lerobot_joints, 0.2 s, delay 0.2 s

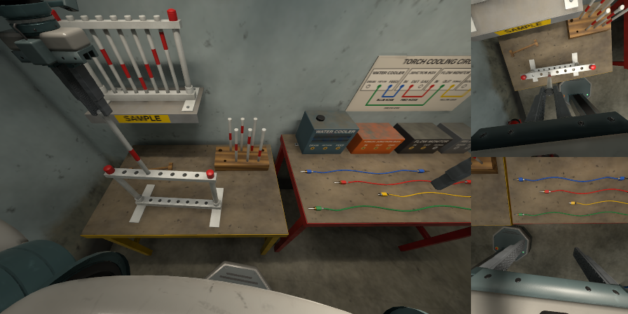R joints 6 101 4 116 105 -94 27, 411 -537 481, 0 0 -100, 0 -100 0, 128. L joints 128 71 -97 117 -65 110 -125, 434 416 594, 0 0 -100, 10 -100 0, 20. Torso joints 826. Base. Camera 130 11 827, 64 10 -76, 15 -99 0
{"right_j1.pos": 5.8, "right_j2.pos": 101.4, "right_j3.pos": 4.1, "right_j4.pos": 116.4, "right_j5.pos": 104.6, "right_j6.pos": -93.7, "right_j7.pos": 26.7, "right_grip.pos": 100, "left_j1.pos": 128.5, "left_j2.pos": 71.1, "left_j3.pos": -96.9, "left_j4.pos": 116.7, "left_j5.pos": -64.8, "left_j6.pos": 110.1, "left_j7.pos": -125.1, "left_grip.pos": 16, "t1.pos": 826.0, "forward.pos": 0.0, "left.pos": 0.0, "turn_left.pos": 0.0}

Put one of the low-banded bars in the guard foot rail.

{"right_j1.pos": 5.8, "right_j2.pos": 101.4, "right_j3.pos": 4.1, "right_j4.pos": 116.4, "right_j5.pos": 104.6, "right_j6.pos": -93.7, "right_j7.pos": 26.7, "right_grip.pos": 100, "left_j1.pos": 126.6, "left_j2.pos": 72.2, "left_j3.pos": -97.4, "left_j4.pos": 118.6, "left_j5.pos": -66.5, "left_j6.pos": 108.1, "left_j7.pos": -125.0, "left_grip.pos": 0, "t1.pos": 826.0, "forward.pos": -0.1, "left.pos": 0.1, "turn_left.pos": 0.0}
